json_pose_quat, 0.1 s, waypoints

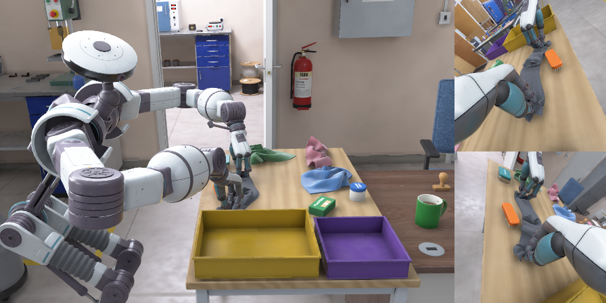R 580 -157 21, 1 0 -100, 58 81 0, 0, tips 22 51 154, 29 71 154, 7 68 154. L 622 119 23, 0 0 -100, -37 93 0, 0, tips 19 -46 153, 32 -61 154, 6 -64 154. Base. Camera 621 -1490 757, -3 93 -37, 100 2 -3
{"right": {"position": [0.580, -0.157, 0.021], "rotation": [0.003, 0.305, 0.952, 0.000], "gripper": 0.000, "thumb": [0.022, 0.051, 0.154], "index": [0.029, 0.071, 0.154], "middle": [0.007, 0.068, 0.154]}, "left": {"position": [0.622, 0.119, 0.023], "rotation": [0.000, 0.187, -0.982, 0.001], "gripper": 0.000, "thumb": [0.019, -0.046, 0.153], "index": [0.032, -0.061, 0.154], "middle": [0.006, -0.064, 0.154]}, "base": [0.000, 0.000, 0.000]}

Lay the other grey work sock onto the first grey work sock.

{"right": {"position": [0.584, -0.154, 0.037], "rotation": [0.003, 0.301, 0.954, 0.000], "thumb": [0.025, 0.080, 0.141], "index": [0.029, 0.055, 0.147], "middle": [0.006, 0.059, 0.150]}, "left": {"position": [0.622, 0.119, 0.019], "rotation": [0.001, 0.187, -0.982, 0.000], "thumb": [0.024, -0.075, 0.141], "index": [0.028, -0.044, 0.146], "middle": [0.007, -0.057, 0.150]}}
